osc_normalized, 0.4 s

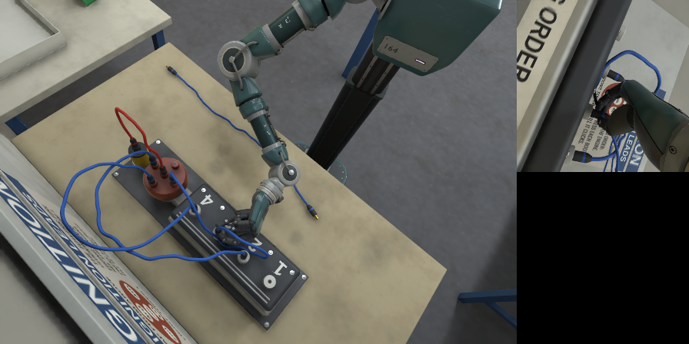R 637 -186 152, 65 -74 -19, 76 64 13, 8, tips 9 36 123, 24 57 125, 10 60 125, -11 43 56, -22 42 51. Base. Camera 806 -97 930, -42 -10 -90, -45 88 12

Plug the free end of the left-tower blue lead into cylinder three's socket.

[-0.006, 0.000, -0.009, 0.015, -0.085, -0.012, 1.00, 0.000, 0.000, 0.000, 0.000, 0.000, 0.000, 0.000, 0.000, 0.000, 0.000, 0.000, 0.000, 0.000, 0.000, 0.000, 0.000, 0.000, 0.000]
